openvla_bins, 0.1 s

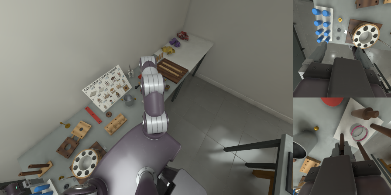R -9 -18 995, -1 53 85, 100 -8 6, 17. L -573 461 489, 0 53 85, 67 -63 39, 94. Base. Head -48 58. Camera 962, 0 -53 -85

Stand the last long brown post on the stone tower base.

128 128 127 128 127 128 80 123 122 133 128 126 125 239 128 128 128 128 128
